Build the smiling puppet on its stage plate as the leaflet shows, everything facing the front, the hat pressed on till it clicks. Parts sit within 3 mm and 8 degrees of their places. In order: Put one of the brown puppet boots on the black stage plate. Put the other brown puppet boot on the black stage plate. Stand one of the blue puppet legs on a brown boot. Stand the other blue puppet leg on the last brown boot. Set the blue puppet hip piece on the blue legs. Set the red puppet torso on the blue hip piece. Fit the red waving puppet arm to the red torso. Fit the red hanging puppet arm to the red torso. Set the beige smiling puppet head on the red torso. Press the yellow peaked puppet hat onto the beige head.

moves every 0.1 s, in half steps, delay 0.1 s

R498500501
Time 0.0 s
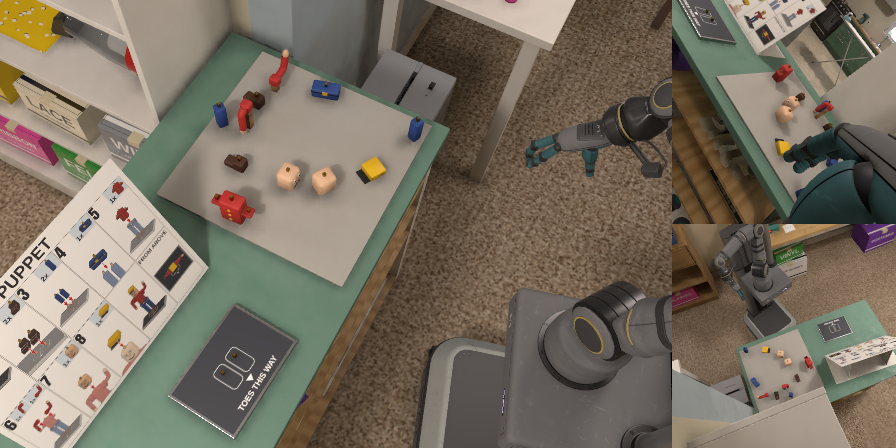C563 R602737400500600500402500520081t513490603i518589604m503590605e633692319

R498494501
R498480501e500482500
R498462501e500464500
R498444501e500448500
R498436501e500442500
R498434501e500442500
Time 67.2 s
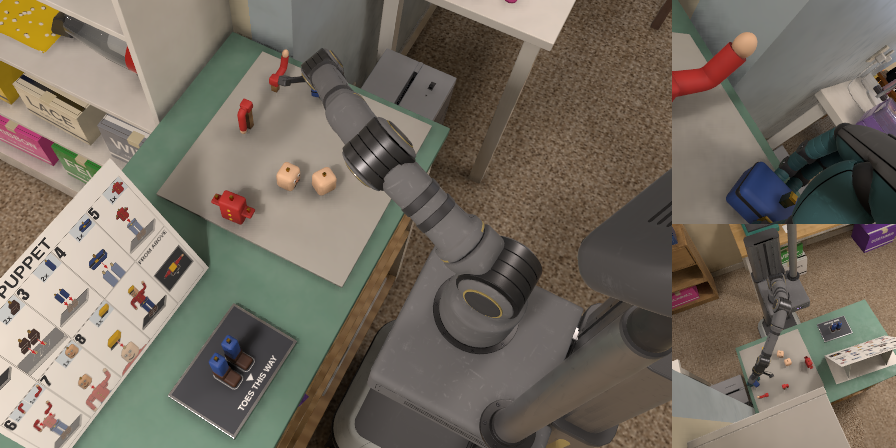C563 R505792481500600500521500598026t513521604i518559605m504560605e523710388

Rt503524491i499481494m500491497
Rt504535484i499475490m500488496
Rt503530488i499479493m500491497
R500484500t503527489m500490497
R499460498t502522492i500483495m500492498
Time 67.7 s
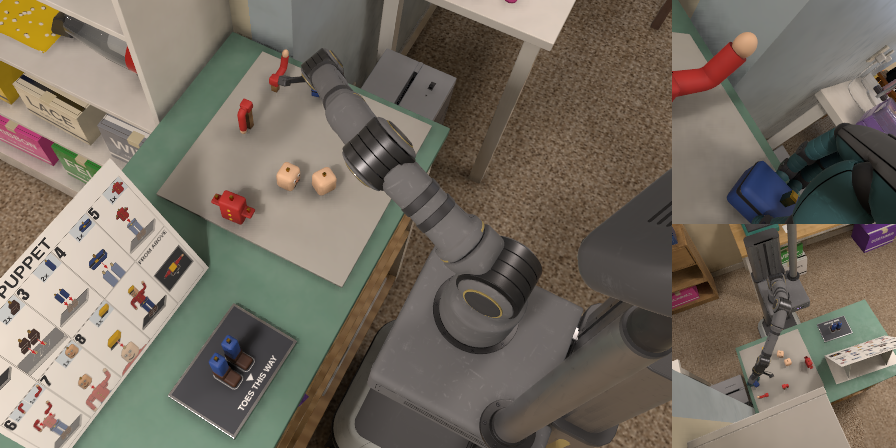C563 R505792481500600500521500598024t513522604i517558605m503559605e523710388

R493436481500498500500t501516495i500487496m500494498
R484420449500492500500t501511497i500490498m501496499
R472422411500484500500t500508498i499492498m501497499
R462438375499476498500t500506499i500494499m500498500
R454458352499468498500t500504499i500495499
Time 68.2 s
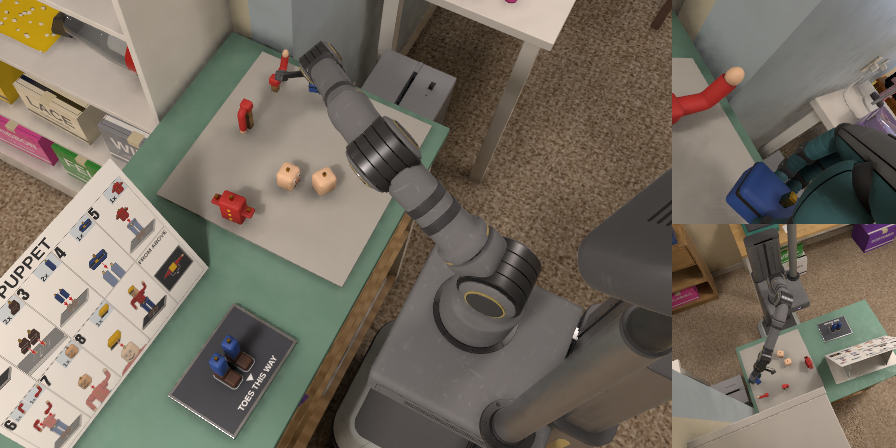C563 R501778470499600501514500599026t513520604i518558605m504559605e524698377

R451470340499462498500t501507499
R450476335499458498500t501511497i499493498m500497499
R451480332499456498500t501514497i499491498m500496499
R451480332497456499500
R449482333497454499500t501515496i500490497m500495498
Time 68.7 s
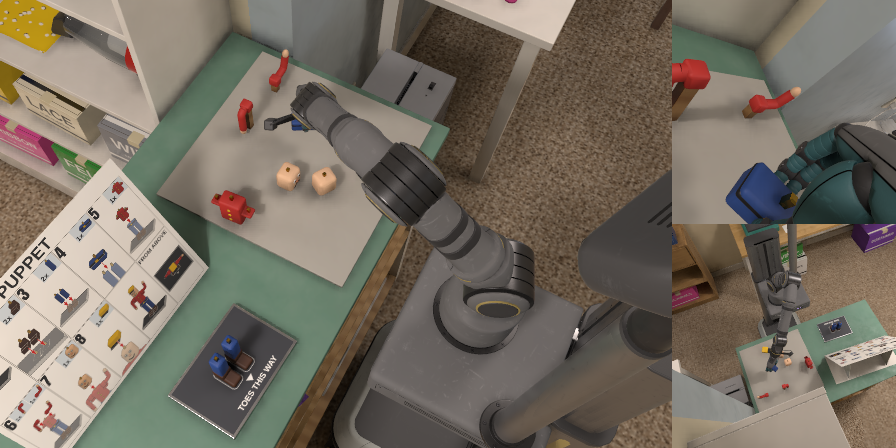C563 R493773442500600501490499599026t513520604i517558605m503559605e531684355

R449480333497454499500
R449480333497454499500t501513497i500490498m501496499
R449480333497456499500i500491498
R450480335499456498500t501514497i499490498
R450480335499456498500t501513497
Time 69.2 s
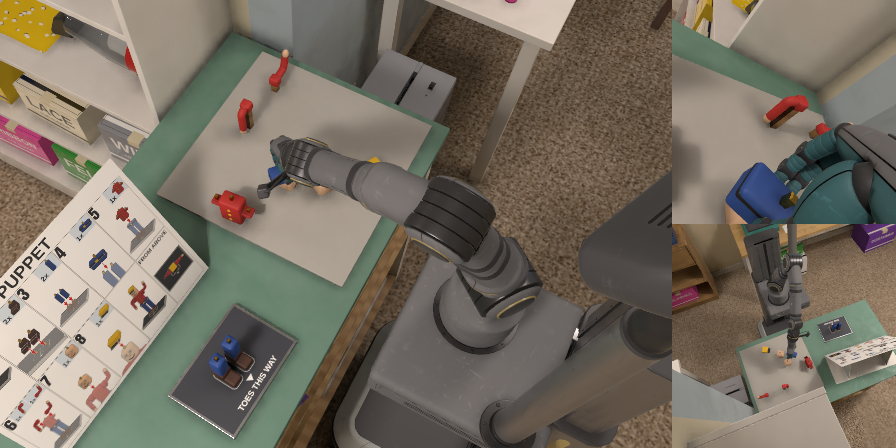C563 R483769409500600500460500592025t513520604i518558606m504559605e544677341

R450480335499456498500t501511498i499491498
R450480335498456501500t501510498i500493498m500497499
R450478335498454501500t501508498i500494498
R450478335497454499500t501507499i500495499m500498499
R450478335499454498500t501506499i500496499
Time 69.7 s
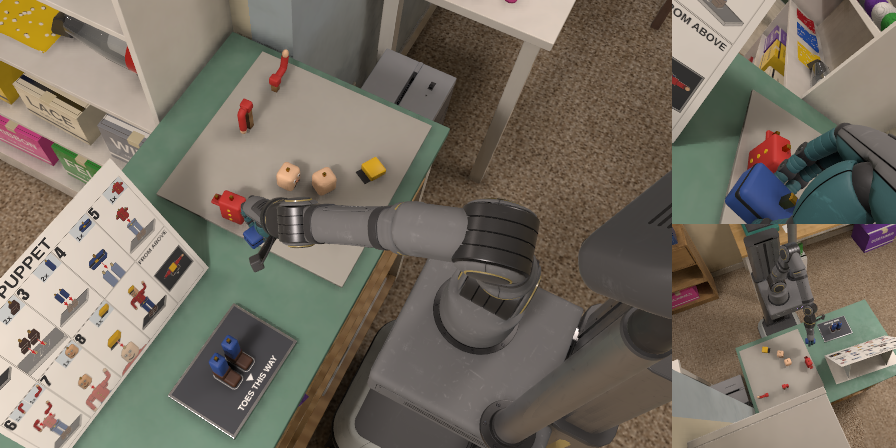C563 R474765376500600501435500576026t512519604i518557605m504558605e554674335

R451480337499458498500t501510498i500494499
R452480341500462500500t501511497i500493498m500497499
R454482352498470501500t501513497i500492498m500496499
R459488367498478501500
R467500391t502514497i499490498m500495499
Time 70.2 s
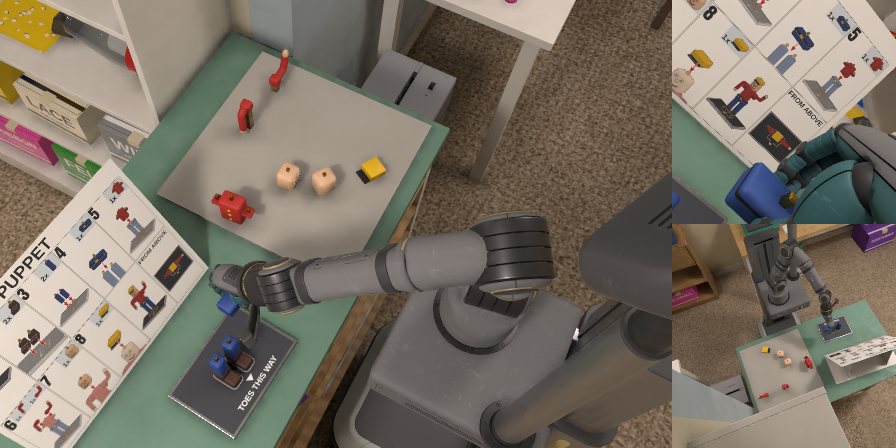C563 R465761345500600501417500556026t513520604i518558605m504559605e555675330

R477518418
R486524447
R492520472497498499500t501512498i500491498m500496499
R496510490t500509498i500493498m500497499
Rt500507499i500495499m500498499
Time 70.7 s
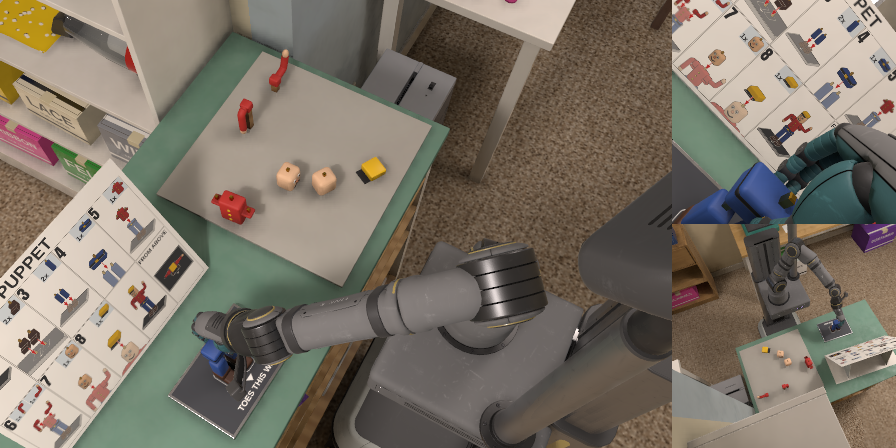C563 R461764331500600500415500553026t513520605i518557606m504558605e552678323

Rt500505499i500496499
Rt500504499i500497499m500499499
Rt500503499
hold
Rt501509499i500495499m500498500
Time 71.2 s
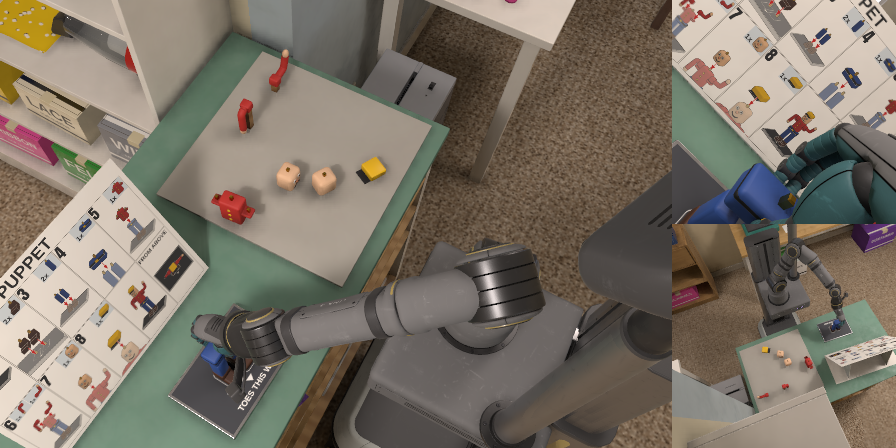C563 R461765331501600500415501552027t513518604i518557605m504558605e552678324

R499498506t501514497i499493498m500497499
Rt502521495i499488497m500494499
Rm500494498
Rt501516496i500489497
Rt501512497i500490498m500496499
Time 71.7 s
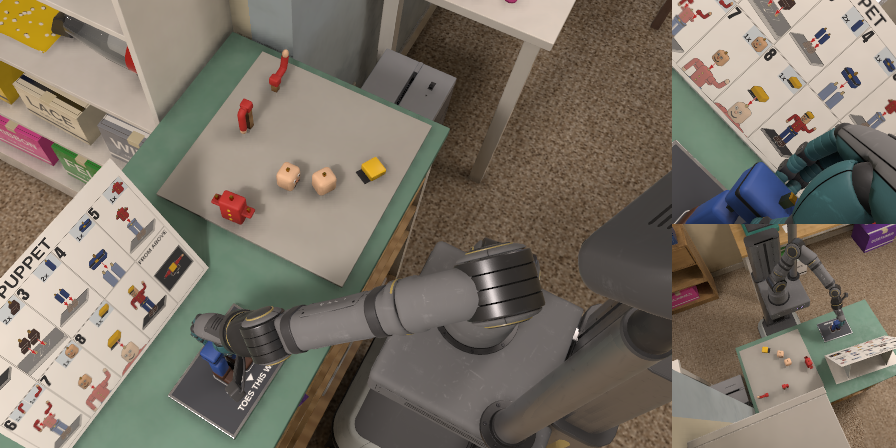C563 R461765331501600500415501552025t513520605i517558606m504558605e552678324

Rt501509498i500493498m500497499
Rt500506499i500494499
R501498502t500504499i500496499m500498499
R504500500503500501500t500504499i500497499
R508500497504502502500t500504499
